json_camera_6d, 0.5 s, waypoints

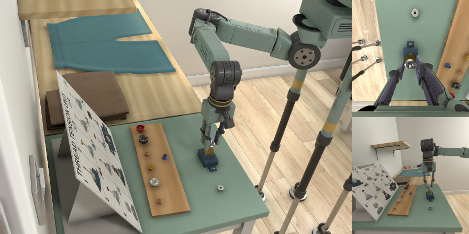R 110 71 1191, -9 77 63, -94 15 -31, 28. Camera 885, 9 -77 -63
{"arm": {"position": [0.110, 0.071, 1.191], "rotation": [0.334, 0.621, -0.709, -0.938, 0.145, -0.315], "gripper": 0.028}}

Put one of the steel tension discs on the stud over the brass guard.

{"arm": {"position": [0.108, 0.091, 1.208], "rotation": [0.326, 0.621, -0.712, -0.941, 0.142, -0.307], "gripper": 0.021}}
